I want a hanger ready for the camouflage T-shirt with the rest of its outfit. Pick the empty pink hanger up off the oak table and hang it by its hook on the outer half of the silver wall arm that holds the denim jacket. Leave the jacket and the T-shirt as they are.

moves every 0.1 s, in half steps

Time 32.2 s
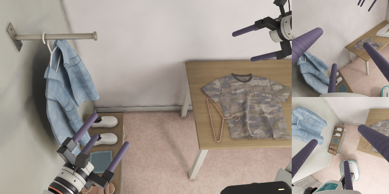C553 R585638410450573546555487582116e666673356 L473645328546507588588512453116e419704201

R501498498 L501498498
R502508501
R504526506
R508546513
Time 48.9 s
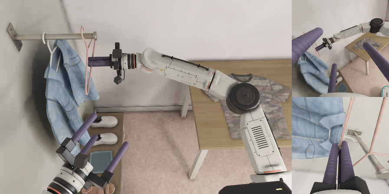C553 R439677425400500497502449414011e590682379 L472645328546507588588512453116e419704201

R470514513
R484514518
R496510518
R503510518
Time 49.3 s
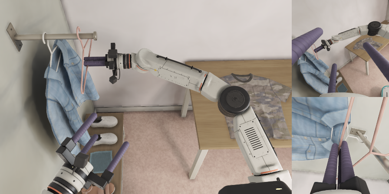C553 R434681429400500498502449414011e582685379 L472645328546507588588512453116e419704201

R503510516
R503512511
R503514511
R504514514
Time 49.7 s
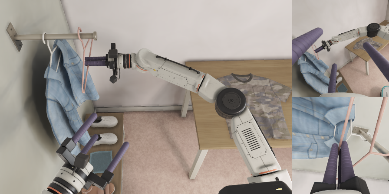C553 R433684432400500498502450414011e580688379 L472645328546507588588512453116e419704201

R505516510
R505518504
R504516499
R505512497
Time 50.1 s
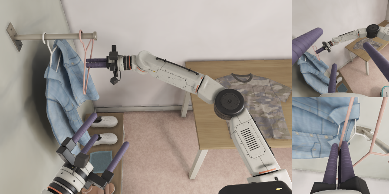C553 R433689433400500498502449414011e579691379 L472645328546507588588512453116e419704201

R505508497
hold
R503500497
hold
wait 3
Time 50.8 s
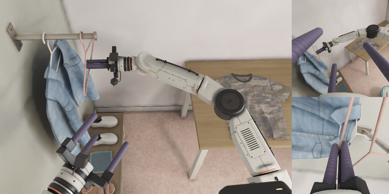C553 R433690433400500498502449414011e580692380 L472645328546507588588512453116e419704201

R507498498
hold
hold
hold
R503498497502500501523
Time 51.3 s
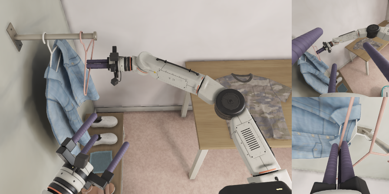C553 R434690433400500498502449414011e580691380 L472645328546507588588512453116e419704201

hold
R504498499
hold
R511498497
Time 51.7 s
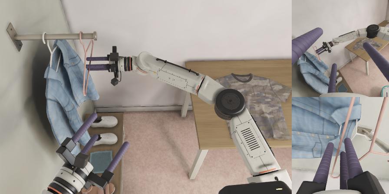C553 R434690433400500498502450413034e580691380 L472645328546507588588512453116e419704201

R522498497
R539496498
R557496500
R576496500500500500540
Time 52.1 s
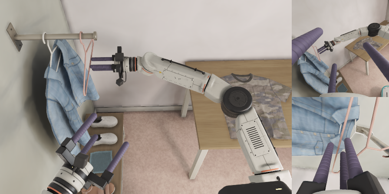C553 R441690433400500498502450413034e589690382 L472645328546507588587512453116e419704201

R588498502500500500540
R589498500500500500540
R583498498500498500540
R568498499500498500540
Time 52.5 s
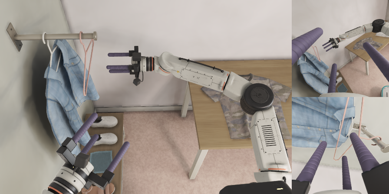C553 R460690434400500499501450413075e608689384 L473645328546507588587512453116e419704200

R549500499500498500540
R530500499500498500537
R513498498
hold
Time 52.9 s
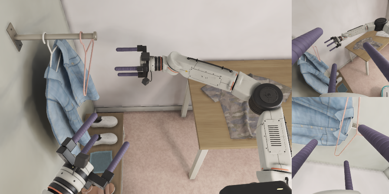C553 R467690434400500498502450413116e615689384 L473645328546507588588512453116e419704201

hold
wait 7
R503496499
hold
R503498499
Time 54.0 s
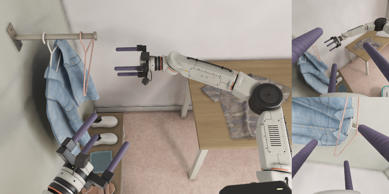C553 R466690434400500498502450413116e615689384 L473645328546507588588512453116e419704201

hold
hold
hold
hold
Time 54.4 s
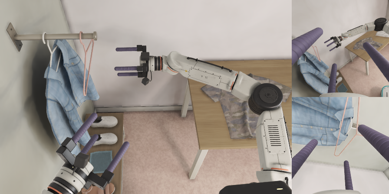C553 R466690434400500498502450413116e615689384 L472645328546507588588512453116e419704201

hold
hold
